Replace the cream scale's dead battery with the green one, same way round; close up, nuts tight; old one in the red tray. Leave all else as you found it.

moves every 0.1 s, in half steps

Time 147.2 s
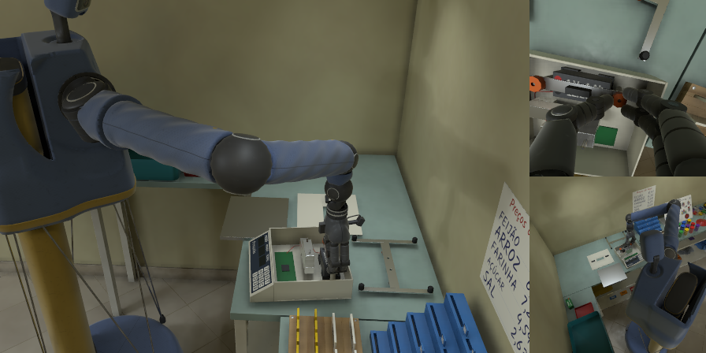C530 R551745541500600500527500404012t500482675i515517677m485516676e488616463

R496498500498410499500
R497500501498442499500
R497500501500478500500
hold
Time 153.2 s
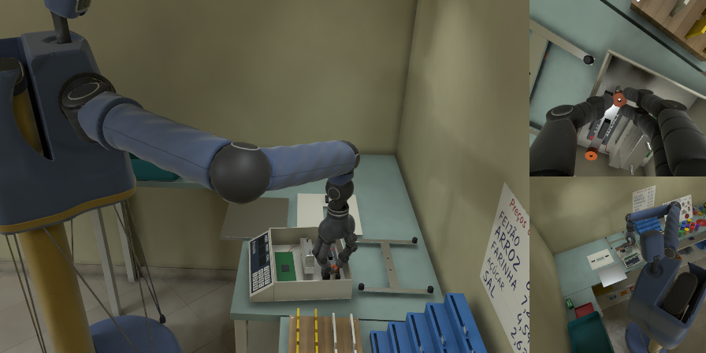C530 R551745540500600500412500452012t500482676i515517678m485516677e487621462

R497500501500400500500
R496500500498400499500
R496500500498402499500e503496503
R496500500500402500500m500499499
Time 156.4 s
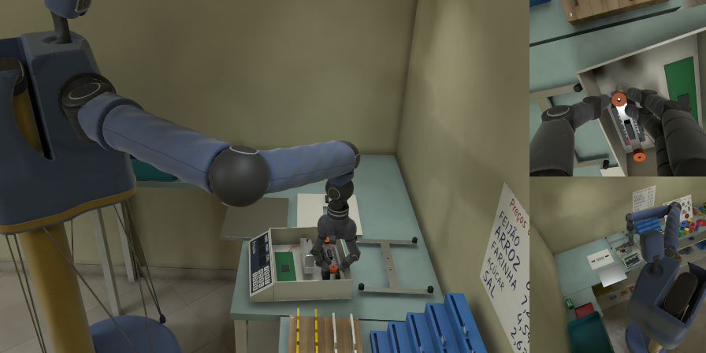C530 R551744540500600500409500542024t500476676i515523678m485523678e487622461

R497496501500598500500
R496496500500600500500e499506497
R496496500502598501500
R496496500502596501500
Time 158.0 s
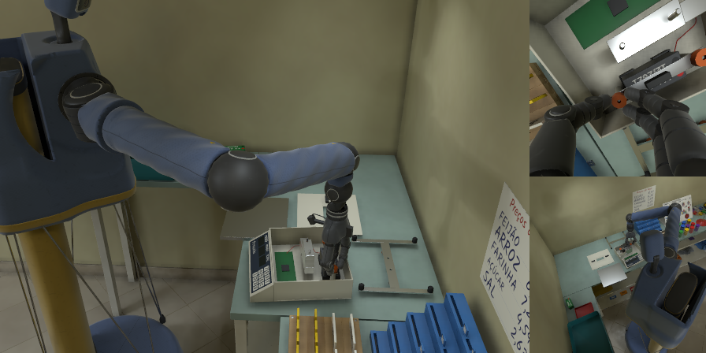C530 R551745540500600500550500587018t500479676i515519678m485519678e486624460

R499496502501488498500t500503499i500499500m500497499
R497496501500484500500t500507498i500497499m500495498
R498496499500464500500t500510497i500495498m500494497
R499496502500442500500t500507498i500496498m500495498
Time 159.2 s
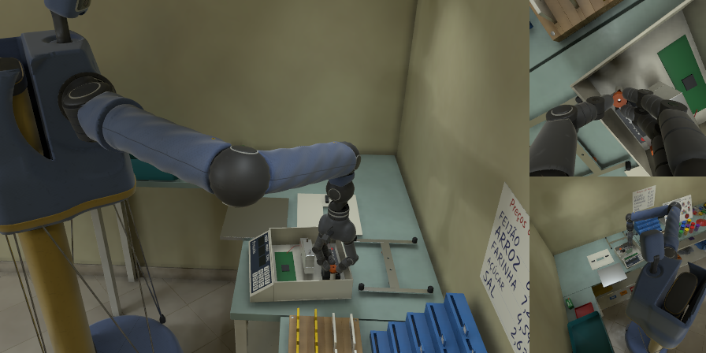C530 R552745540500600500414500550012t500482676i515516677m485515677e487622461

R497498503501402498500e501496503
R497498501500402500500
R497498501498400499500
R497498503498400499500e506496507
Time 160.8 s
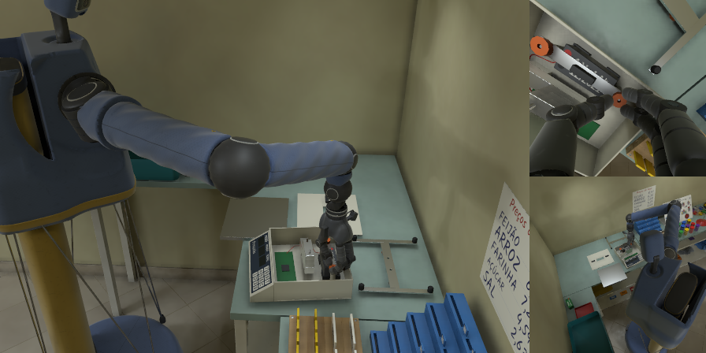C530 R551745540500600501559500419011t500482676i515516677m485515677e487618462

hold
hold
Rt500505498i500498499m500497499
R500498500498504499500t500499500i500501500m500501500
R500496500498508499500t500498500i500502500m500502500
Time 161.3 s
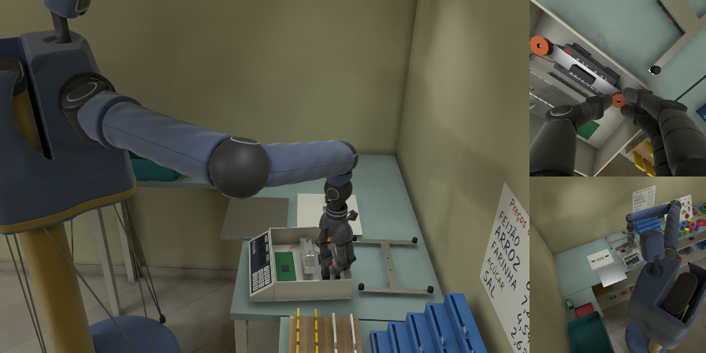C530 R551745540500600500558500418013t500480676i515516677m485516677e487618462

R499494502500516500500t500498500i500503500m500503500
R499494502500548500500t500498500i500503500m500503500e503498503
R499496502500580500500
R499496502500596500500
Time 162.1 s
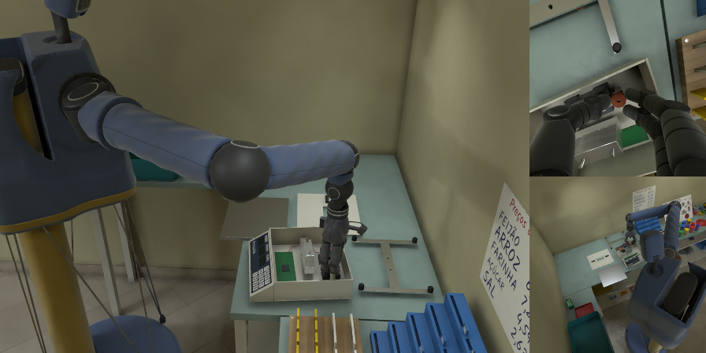C530 R551744540500600500450500414020t500478676i515520677m485520677e487619462

R499498502500598500500i500503501
R500496500500598500500t500498500m500502501
R498496499500598500500
R498496499500598500500e499504497
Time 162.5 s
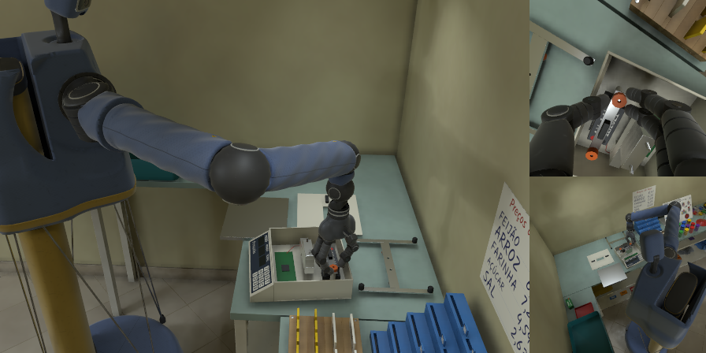C530 R552744540500600500405500469024t500476676i515522677m485523678e487621462

R498496499500598500500
R497496501500600500500
R496498500500600500500e500506500
R496498498501598498500
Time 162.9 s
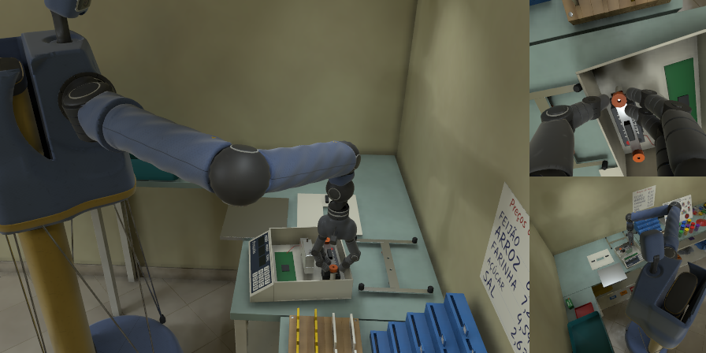C530 R552744540500600500408500540024t500475676i515522677m485523678e487621461

R496494498501598498500
R495496498502600501500e498506499
R496496500502600501500
R497498501500598500500
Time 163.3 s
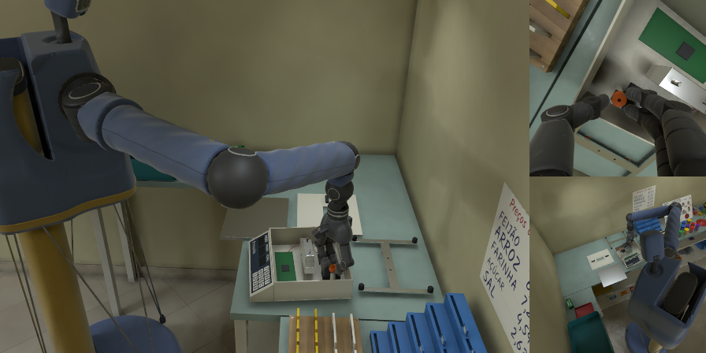C530 R551744539500600500459500591024t500475676i515522677m485523678e486622460

R496498500500598500500
R495496502500600500500e503502503
R495496502502600501500
R497500503502598501500
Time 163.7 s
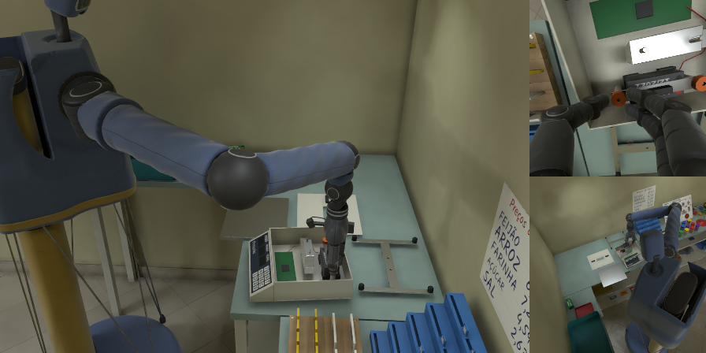C530 R551744539500600500530500595024t500475676i515522677m485523678e486623460

R496504500500590500500
R497500501500558500500
hold
R497496501500504500500
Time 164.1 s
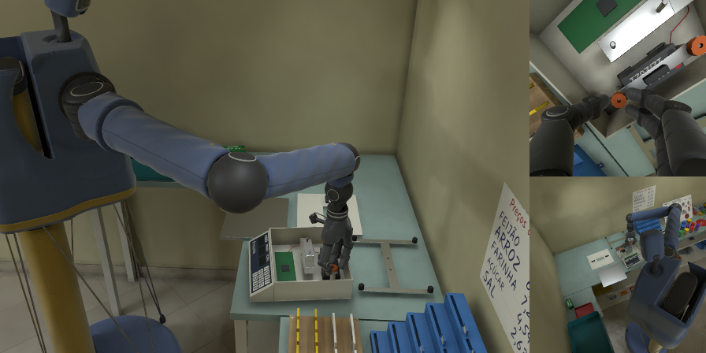C530 R551745539500600500561500579024t500475676i515522677m485523678e486625460

hold
hold
R497496503500496500500t500503501i500497501m500496500
Rt500504501i500496501m500495500
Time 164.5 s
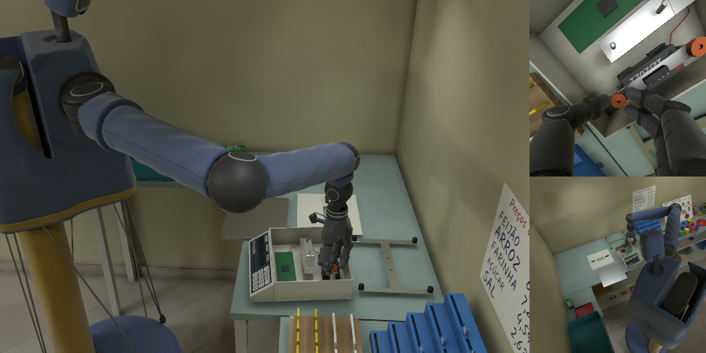C530 R551745540500600500560500580022t500477677i515521678m485521678e486625460

R497496501500494500500t500504500i500496500m500495500
R497496501500490500500t500501499i500499499m500499499
R497496501501488498500t500505498i500498499m500497499e499496502
R497496501501486498500t500509497i500495498m500494498
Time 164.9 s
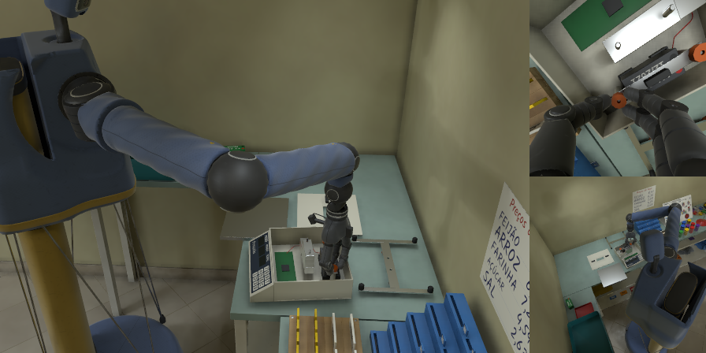C530 R551745540500600500554500584017t500479676i515519678m485518678e486624460

R497496501500480500500t500511496i500493497m500493497
R499496502498470499500
R499496502498444499500t500511496i500492498m500492497
R499496502500418500500i500493498
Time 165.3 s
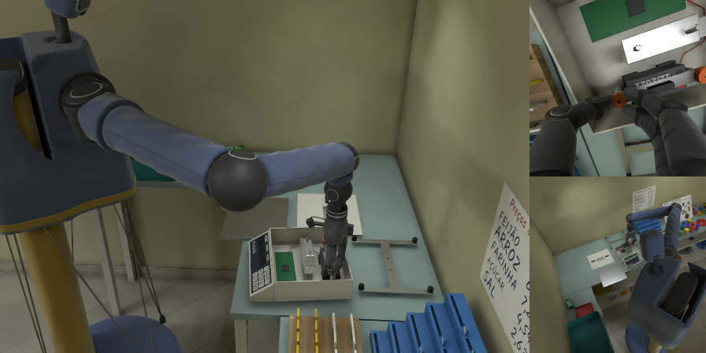C530 R551745539500600500525500597015t500480676i515517677m485517677e486624460

R499496502500406500500e503494503
R499496502500402500500
R499496502498402499500
R499496502498402499500e502496501
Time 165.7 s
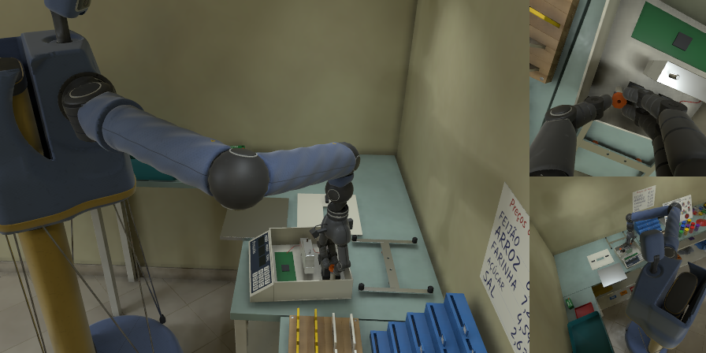C530 R551745539500600500455500589015t500480676i515517677m485517677e486623461

R499496502500404500500
R499496502500402500500
R498496504500402500500e502494501
R498496504498402499500
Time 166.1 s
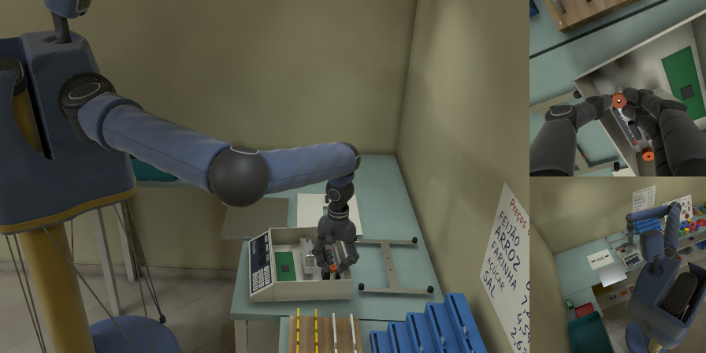C530 R551745540500600500407500538014t500480676i515517677m485517677e487622461

R498496504498402499500
R498496504500402500500e502496501
R497496503500404500500
R497496503501402498500
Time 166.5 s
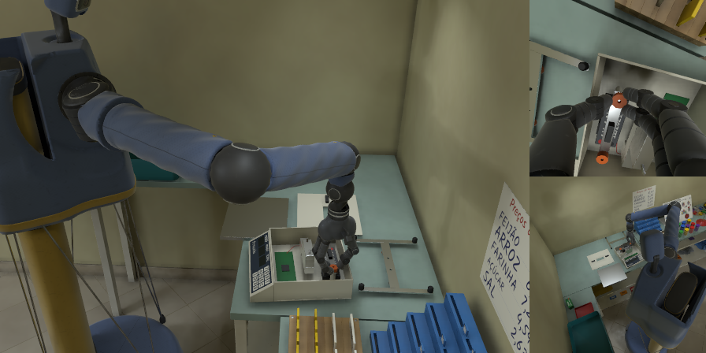C530 R551745540500600500405500468014t500480676i515517677m485517677e487621462

R497496503501402498500e501494503
R497496503498402499500
R497496503498402499500
R497496503500402500500
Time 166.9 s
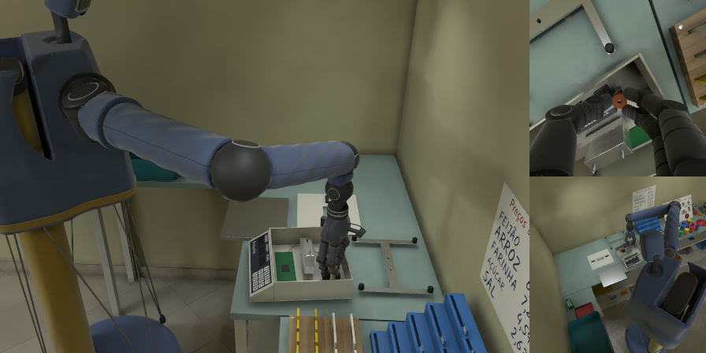C530 R551745540500600500450500413014t500480676i515517677m485517677e488619462

R496496500500404500500e500494500
R496496500498402499500
R497496501498402499500
R496498500500402500500e500494500
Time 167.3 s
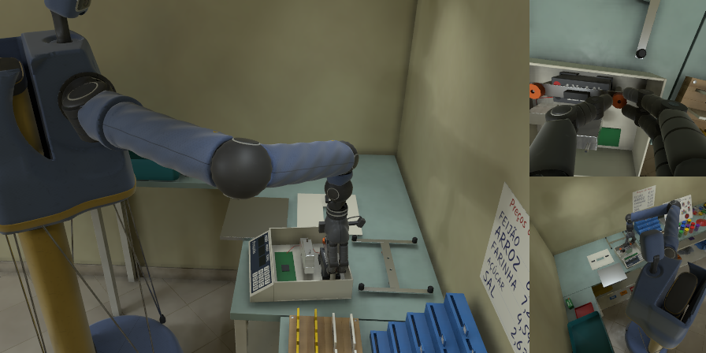C530 R551745541500600500519500402014t500480676i515517677m485518677e488618463

R496496498500402500500
R498496499500410500500
R498498499500442500500
hold
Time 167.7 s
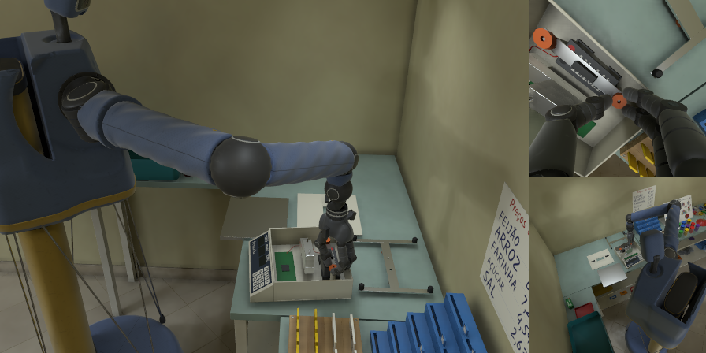C530 R551745540500600500566500425014t500480676i515517677m485517677e488617462

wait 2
Rt500505498i500496499m500496499
R498498499500504500500t500501500i500499500m500499500
R498494499500508500500t500499500i500502500m500502500
R497492501498516499500t500498500i500503500m500503500
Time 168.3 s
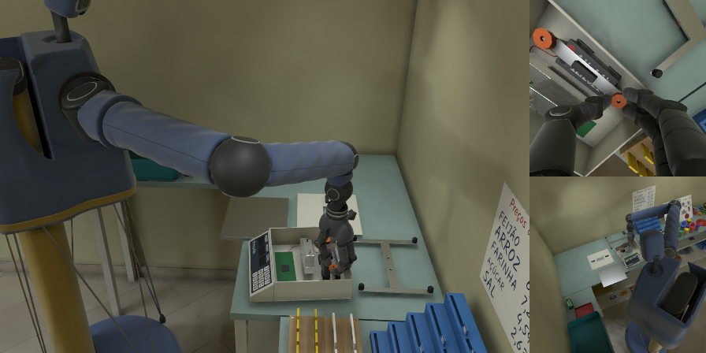C530 R551745540500600500564500423017t500478677i515517677m485518678e487617462

R499494502500548500500i500503500m500503500e503498503
R499496502500580500500t500499499
R499496502500596500500t500499500i500502500m500502500
R497496501501600498500t500499500i500502500
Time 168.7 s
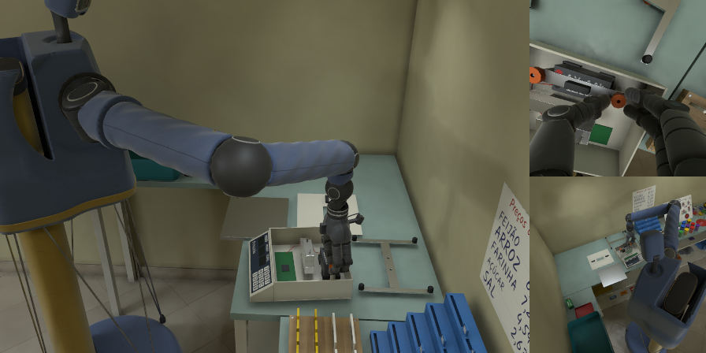C530 R551744540500600500520500402021t500477676i515520677m485521678e488618462

R499496502501600498500m500502500e500504500
R498496499500598500500t500499500
R499494502500600500500i500501500
R497496501500598500500
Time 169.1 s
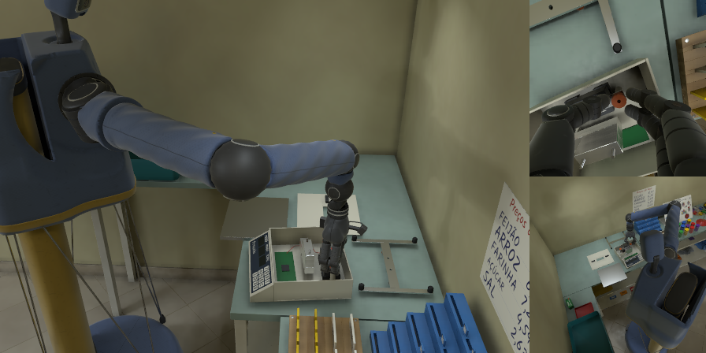C530 R551744540500600500449500414024t500476676i515522677m485523678e487619462

R498498499500598500500e502506501
R498498499502600501500
R500496500503598499500
R498496499500598500500e500508500
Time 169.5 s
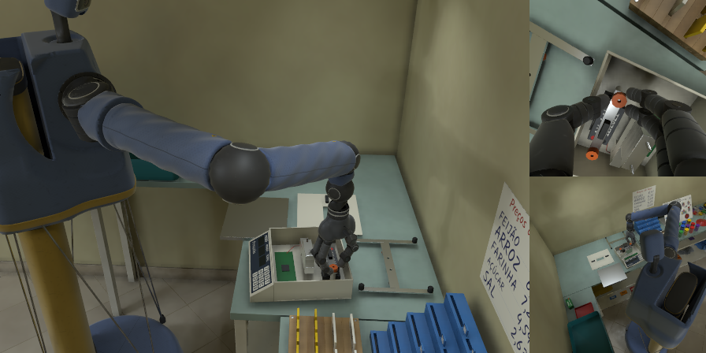C530 R552744540500600500405500470024t500476676i515522678m485523678e487621461

R497496501500598500500
R497496501500598500500e503504503
R496496498500598500500
R496496498500600500500
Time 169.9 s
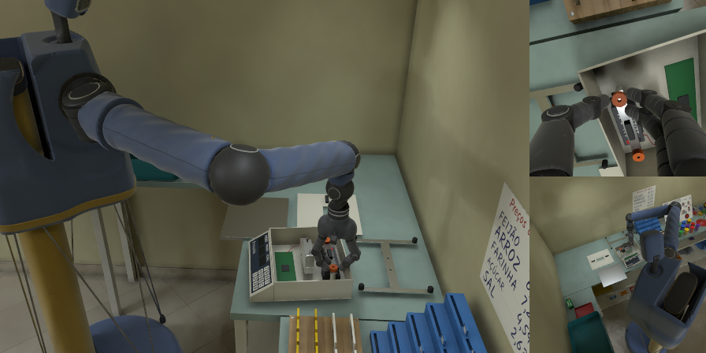C530 R552744540500600500408500540024t500476676i515522678m485523678e487621461

R495498498500600500500e500504500
R496496500500600500500
R496496500500600500500
R496496500500600500500
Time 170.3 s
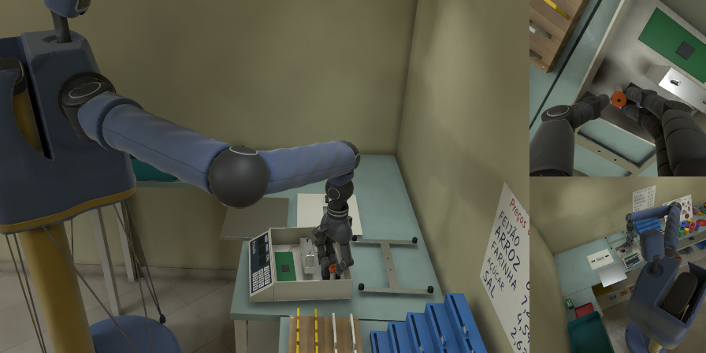C530 R551744539500600500459500591024t500476676i515522678m485523678e486622461

R496498500503598499500e496506498
R497498503503600499500
R495498502500600500500
R495500502500596500500
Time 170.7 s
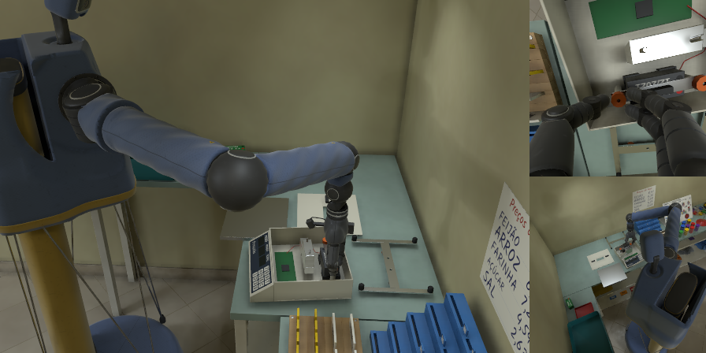C530 R551744539500600500531500595024t500476676i515522678m485523678e486624460

R497502501500566500500
R497498501500528500500e502498501
R497496501
hold
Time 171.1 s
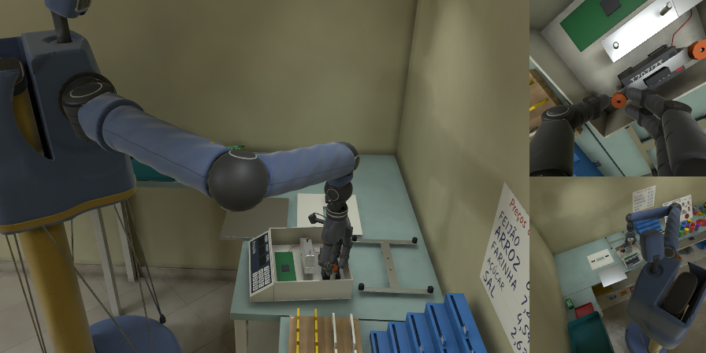C530 R551745540500600500557500582024t500476676i515522678m485523678e486624460

Rt500502500i500499500m500498500
Rt500504500i500496500m500496500
R497496501500496500500t500504500
R497496501500494500500t500504500i500496500m500496500
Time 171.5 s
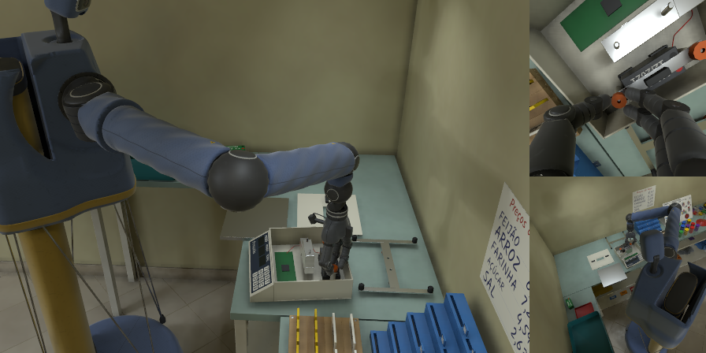C530 R551745539500600500556500583019t500479676i515520678m485520678e486624460

R497498501500492500500t500501500i500501500m500499500
R499498502500488500500t500505498i500498499m500497499
R499496502500486500500t500509496i500494498m500495498
R499496502500482500500t500510496i500493498m500494498
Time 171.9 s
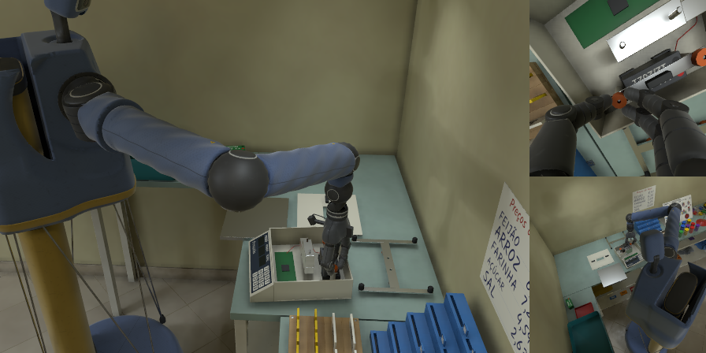C530 R551745539500600500549500587015t500480676i515518677m485517677e486624460

R499496502501474498500t500511496i500493498m500493498
R499496502501450498500
R499496502500424500500e503494503
R499496502500408500500
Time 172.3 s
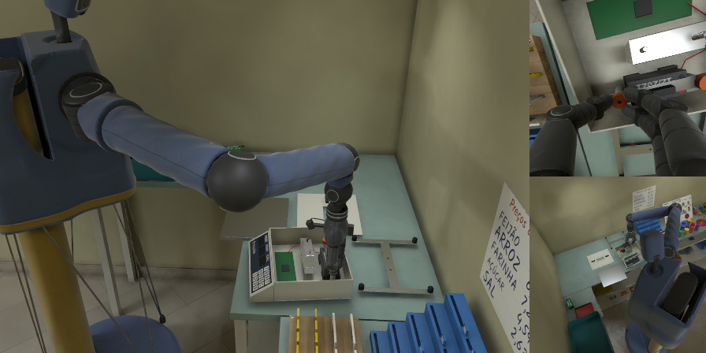C530 R551745539500600500516500599013t500481676i515517677m485516677e486624460

R500494504498400499500
R499496502498400499500
R498496504498400499500e505492504
R498496504500400500500
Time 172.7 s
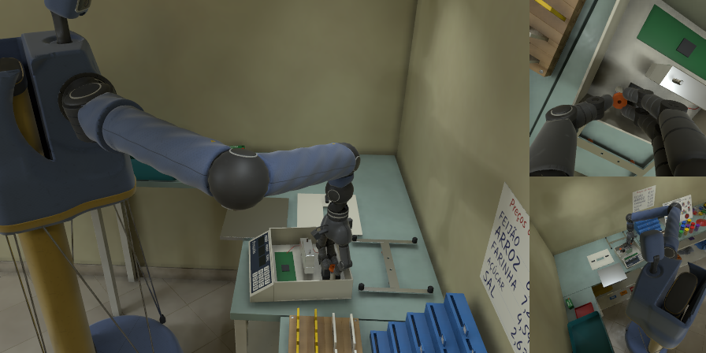C530 R551745539500600500447500585013t500481676i515517677m485516677e487623461

R498496504500400500500
R498496504500400500500
R498496504498400499500e505494504
R497496503498400499500
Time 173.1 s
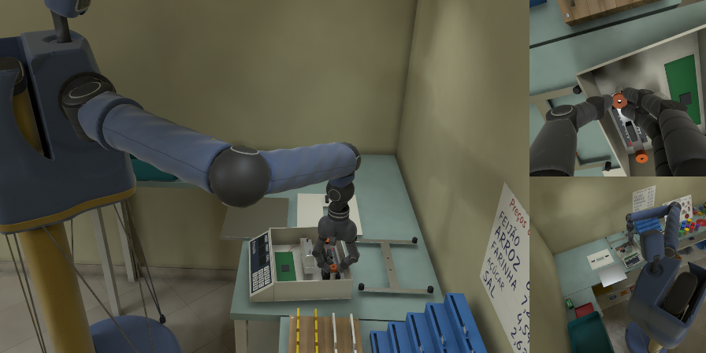C530 R552745540500600500404500527013t500481676i515517677m485516677e487622462

R497496503500400500500
R497496503500400500500e503492503
R497496503501400498500
R497496503499398497500
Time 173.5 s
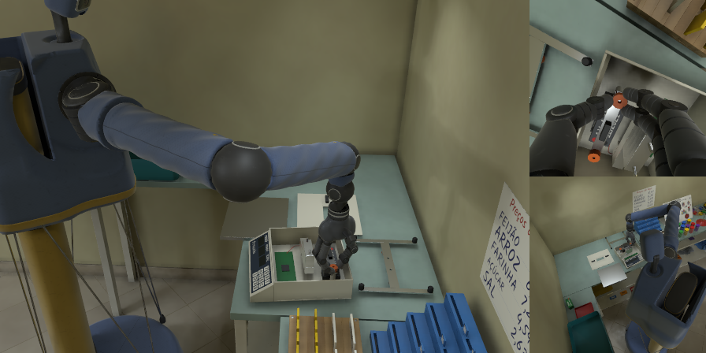C530 R552745540500600500410500456013t500482676i515517677m485517677e487620462

R495496502498400499500
R496496500498400499500e503492503
R497496501500402500500
R496496500500400500500
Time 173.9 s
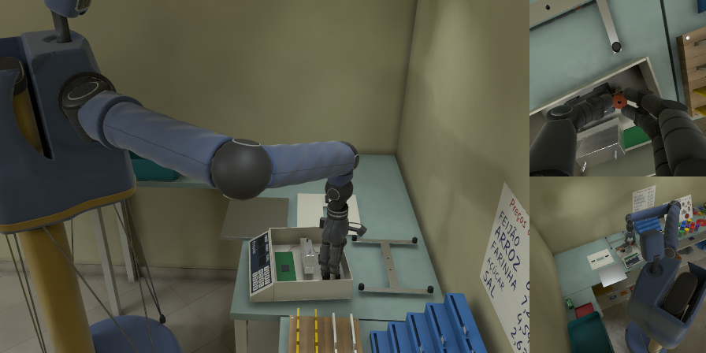C530 R551745541500600500463500407013t500482676i515517677m485517677e488619462

R496496500500400500500e500496500
R496496498500400500500
R496496498498400499500
R498496499499402497500e501492503
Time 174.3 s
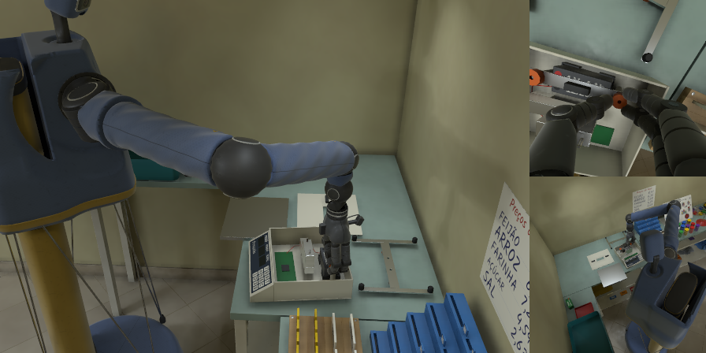C530 R551745540500600500535500406013t500481676i515517677m485516677e488618463

R498494499500428500500
R498492499500468500500
R500492500
hold
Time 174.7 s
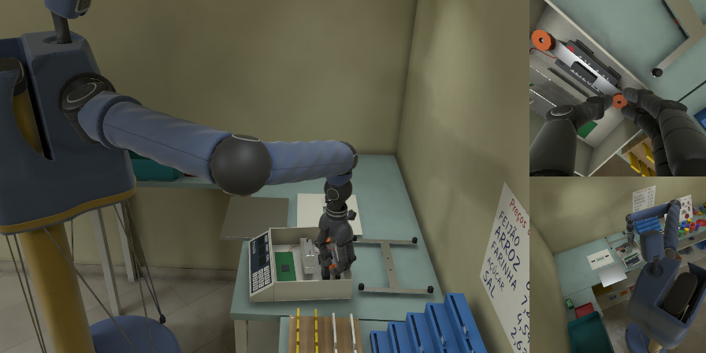C530 R551745540500600500563500423013t500481676i515516677m485516677e488616463

hold
R500496500500504500500t500506498i500497499m500496499
R500498500500506500500t500501500i500499500m500499500
R500494500500508500500t500499500i500501500m500501500
R500492500501516498500t500498500i500503500m500502500
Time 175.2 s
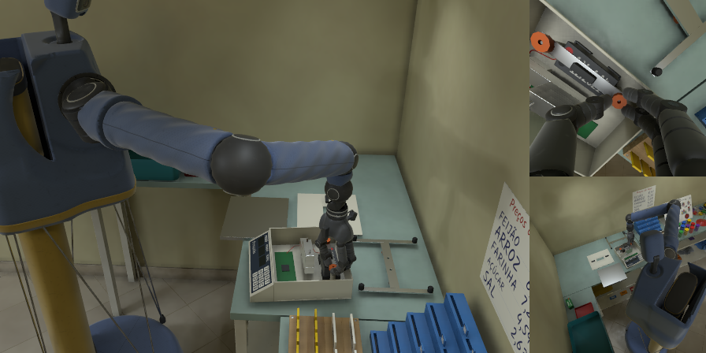C530 R551745540500600500561500421015t500480677i515517677m485517678e488616463

R500492500501544498500t500497500i500504500m500503500
R498494499500572500500t500499499i500503500
R499496502500588500500e505506504
R499498502500592500500t500500499
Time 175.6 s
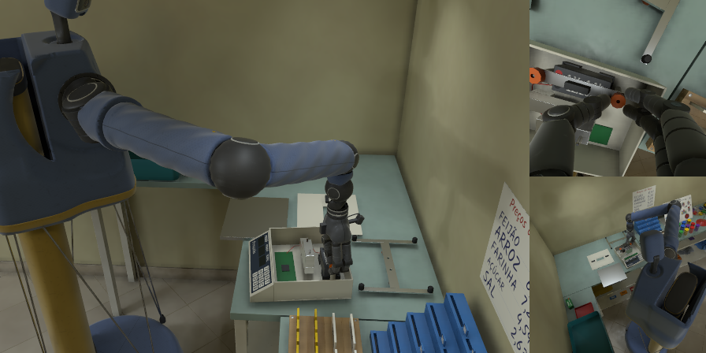C530 R551744540500600500520500402020t500477676i515520677m485520678e487618462

R499500502500590500500
R497502501500584500500m500501500
R497500501500552500500t500500501i500501501m500502500e502502501
R497498501500520500500t500499501i500502501
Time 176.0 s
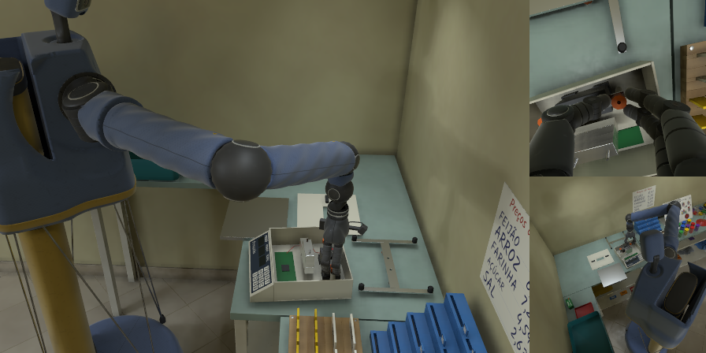C530 R551745540500600500465500406021t500477676i515521677m485521678e488619462

R497496501
Rm500501500
Ri500501500
hold
R497496501501498498500t500505500i500495500m500496500
